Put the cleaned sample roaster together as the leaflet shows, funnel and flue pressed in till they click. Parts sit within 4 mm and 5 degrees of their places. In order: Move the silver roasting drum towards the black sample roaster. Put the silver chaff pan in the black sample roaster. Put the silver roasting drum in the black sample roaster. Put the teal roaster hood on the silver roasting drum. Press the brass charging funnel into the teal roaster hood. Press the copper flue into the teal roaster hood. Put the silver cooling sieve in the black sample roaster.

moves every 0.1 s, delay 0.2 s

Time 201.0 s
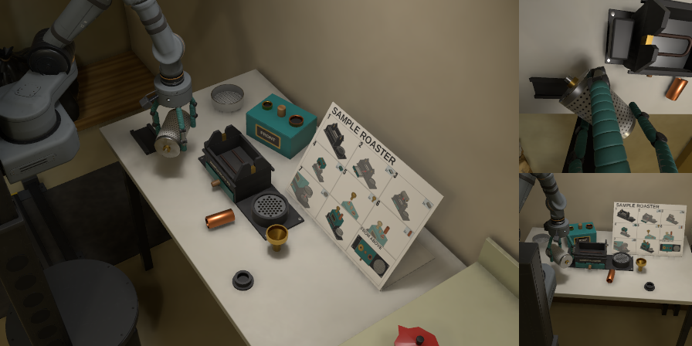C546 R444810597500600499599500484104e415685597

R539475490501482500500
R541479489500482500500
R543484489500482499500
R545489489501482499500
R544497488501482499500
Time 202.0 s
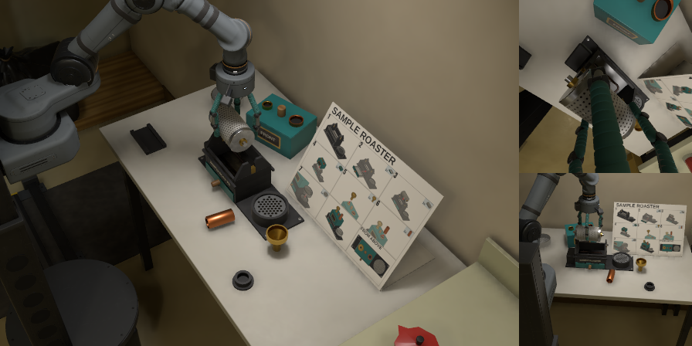C546 R487798584499600500586501551104e440693585

R500507500
hold
R499499500
hold
hold
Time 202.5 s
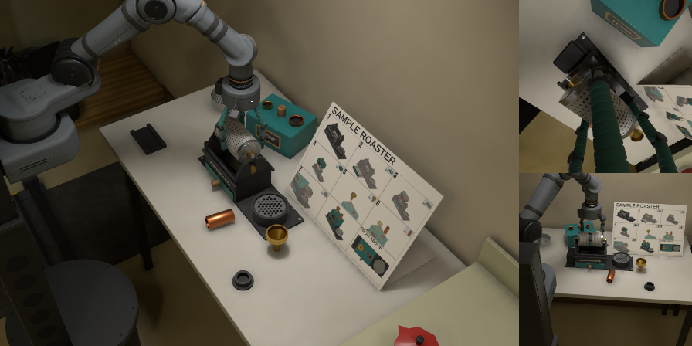C546 R489804584500600500585500553104e442695585

R499501499
R499504499501499501500
R499505500e502505500
R500504500e500505502
R499504500
R500504500
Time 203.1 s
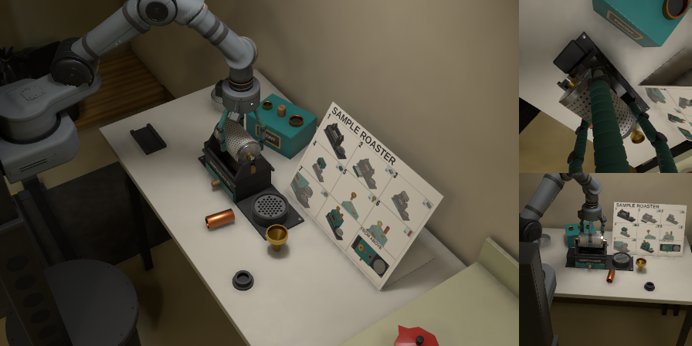C546 R489806584499600501585500553104e442696584

R500505500
R500505500
R500504500
R499504500
R500504500
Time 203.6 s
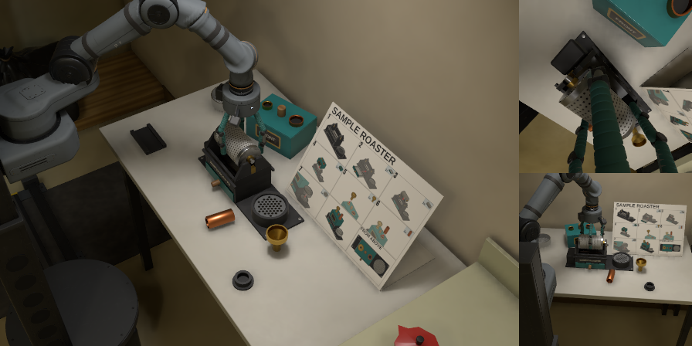C546 R489810584499600501585500553104e443699585

R500504500
R500504500
R500504500
R499503500
R500502500
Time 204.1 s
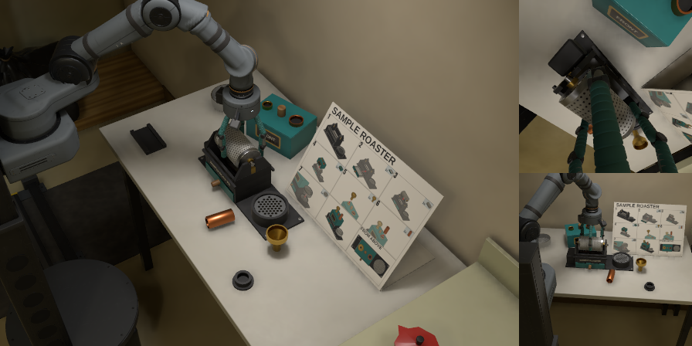C546 R489812584499600501585500553104e444700585

R499502500
hold
hold
R500499500500500500500
hold
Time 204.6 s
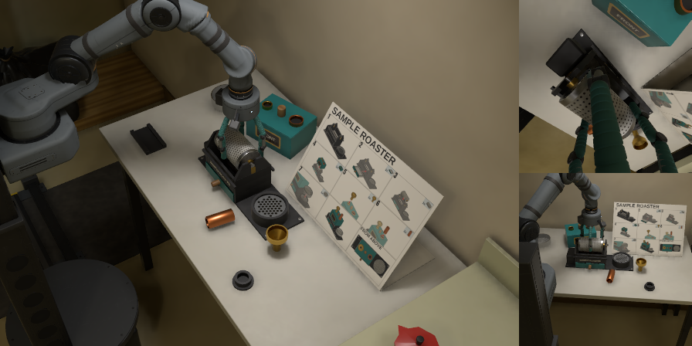C546 R489813584500600500585500553104e444701585

hold
hold
R500500500500500500513
hold
hold
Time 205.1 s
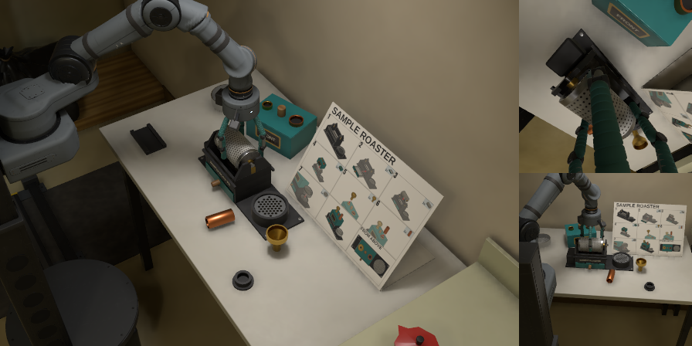C546 R489813584500600500585500553104e444700585

hold
hold
hold
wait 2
R500495500501500501500
R500487500502500501497
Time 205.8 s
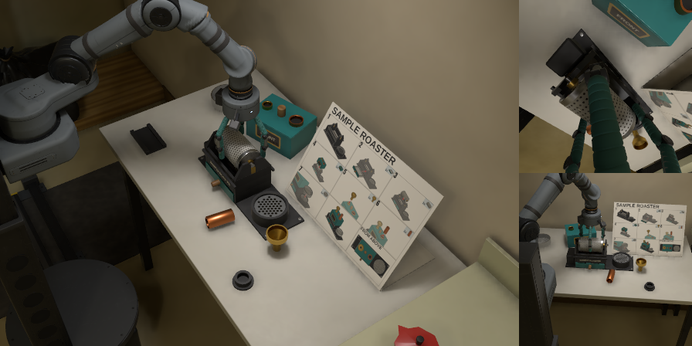C546 R489813584500600500585500553117e444700585

R501473501502502500500
R503463505501504499474
R510465517501510499500
R518473529503516499460
R523486537503518498464
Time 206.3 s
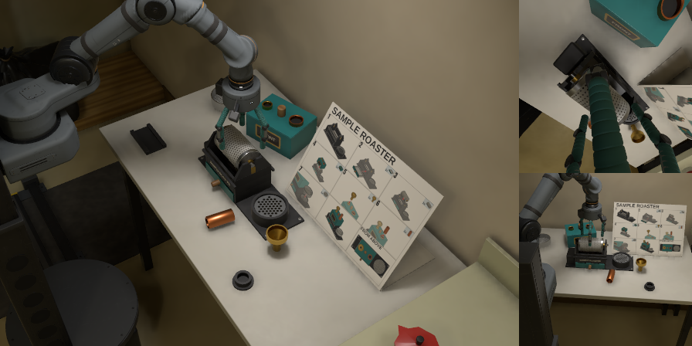C546 R490800586501600502587498549107e440694586

R525495540503518498460
R525501542504518498461
R525506541504518497469
R525509541504518497500
R525511540504518497500
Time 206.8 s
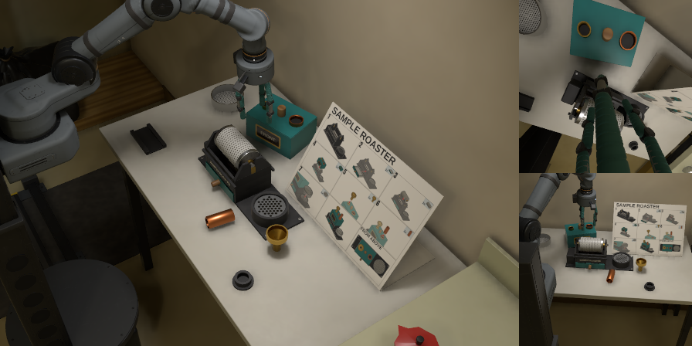C546 R503795606506600507598493517063e445701595

R524512537504517497500
R521512533503515497500
R515509524502511498500
R510506514502507498500
R506503506
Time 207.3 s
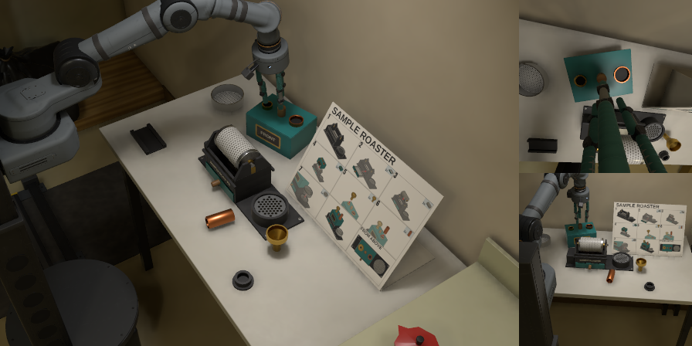C546 R515801626512599509598490485046e452716603

hold
hold
hold
R501506500
R501514500
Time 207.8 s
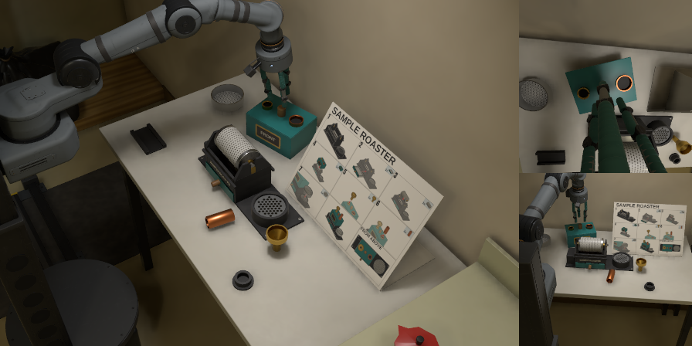C546 R517802628514599510597488481046e452718604

R502521501499500500500
R503525502
R503522502
R503515501
R501507500
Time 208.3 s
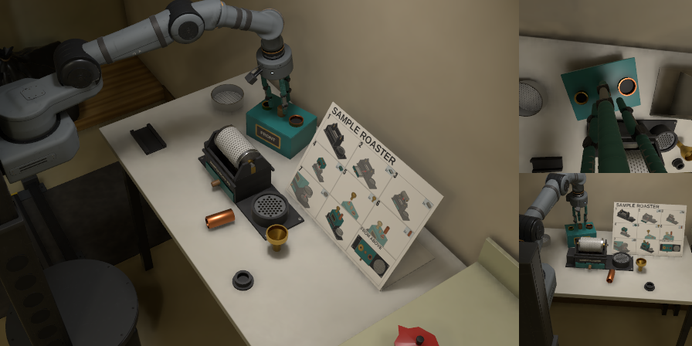C546 R518812629513599509598489481046e454725605

R500502500
hold
hold
R500500500500500500460
R500500500500500500460
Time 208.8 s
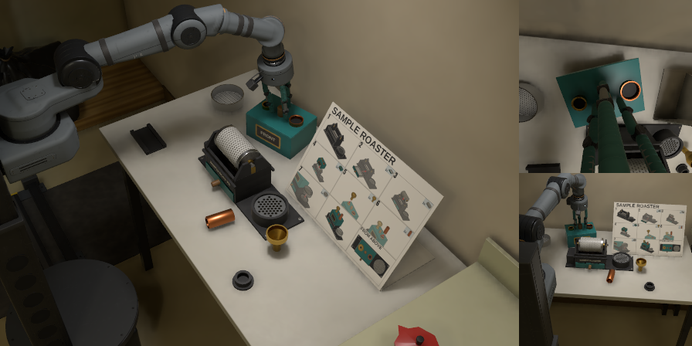C546 R519814629514599509597488481046e454726605

R500500500500500500460
R500500500500500500460
hold
hold
hold
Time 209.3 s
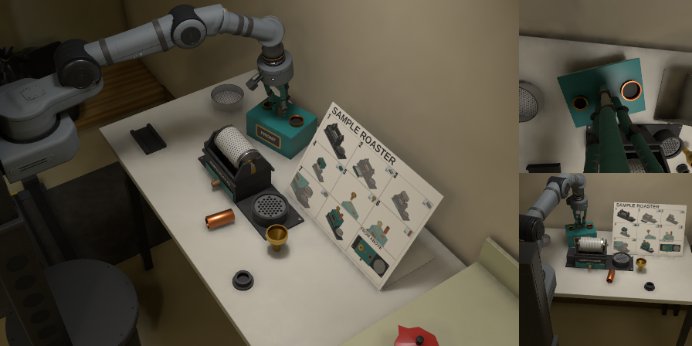C546 R519814629514599509597488481027e454726605

hold
hold
hold
hold
hold
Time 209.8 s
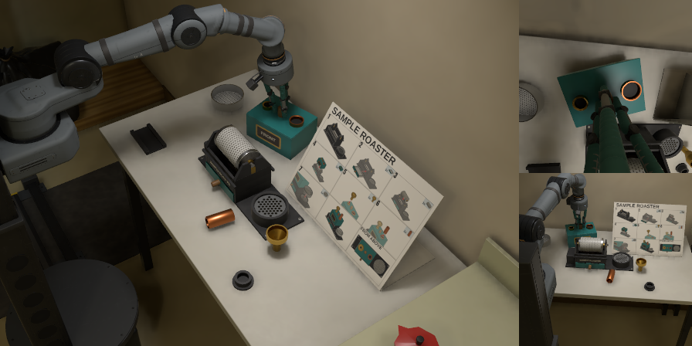C546 R519814629514599509597488481026e454726605

R501495500
R501490500
R501486501
R500486501
R500491500
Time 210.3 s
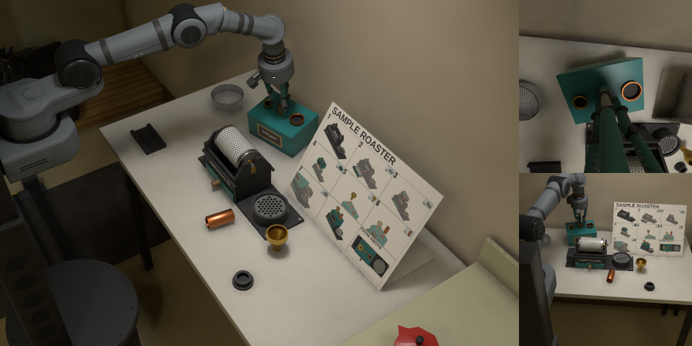C546 R519811629514599509597488481025e454725605

R500495500
hold
hold
R498493498500501500500
R497486495e496492500
